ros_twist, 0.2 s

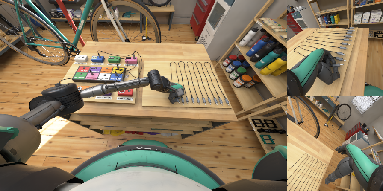R 572 -300 431, 0 0 -100, 100 0 0, 96, tips 15 -12 123, 21 106 124, 4 106 125, -13 107 122, -28 104 102. L 376 -163 5, -27 -26 -93, -68 73 -1, 3, tips 18 -34 106, 18 -60 108, 6 -43 75, -10 -40 67, -22 -39 60. Base. Head 3 53. Camera 120 4 472, 51 3 -86, 5 -100 -1

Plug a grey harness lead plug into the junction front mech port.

right_twist: {linear: {x: 0.000, y: 0.000, z: 0.000}, angular: {x: 0.00, y: 0.00, z: 0.00}}
right_gripper: {position: 0.096}
right_thumb: {thumb_x: 0.000, thumb_y: 0.000, thumb_z: 0.000}
right_index: {index_x: 0.000, index_y: 0.000, index_z: 0.000}
right_middle: {middle_x: 0.000, middle_y: 0.000, middle_z: 0.000}
right_ring: {ring_x: 0.000, ring_y: 0.000, ring_z: 0.000}
right_little: {little_x: 0.000, little_y: 0.000, little_z: 0.000}
left_twist: {linear: {x: 0.000, y: 0.000, z: 0.000}, angular: {x: 0.00, y: 0.00, z: 0.00}}
left_gripper: {position: 0.001}
left_thumb: {thumb_x: 0.000, thumb_y: 0.005, thumb_z: -0.002}
left_index: {index_x: 0.000, index_y: 0.000, index_z: 0.000}
left_middle: {middle_x: 0.000, middle_y: 0.000, middle_z: 0.000}
left_ring: {ring_x: 0.000, ring_y: 0.000, ring_z: 0.000}
left_little: {little_x: 0.000, little_y: 0.000, little_z: 0.000}
cmd_vel: {linear: {x: 0.000, y: 0.000}, angular: {z: 0.00}}
head: {pan: 0.00, tilt: 0.00}
